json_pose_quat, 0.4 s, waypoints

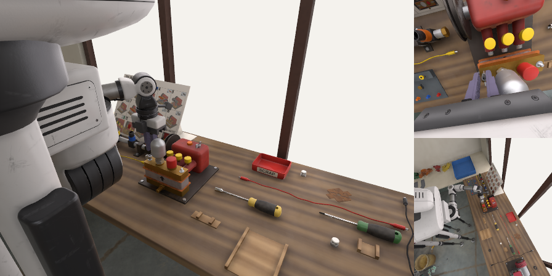R 601 186 136, 0 0 -100, -3 -100 0, 14. Base. Camera 51 -349 567, 77 44 -47, 49 -87 0
{"arm": {"position": [0.601, 0.186, 0.136], "rotation": [0.001, -1.000, 0.015, -0.002], "gripper": 0.014}, "base": [0.000, 0.000, 0.000]}

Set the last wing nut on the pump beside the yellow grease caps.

{"arm": {"position": [0.585, 0.186, 0.127]}}
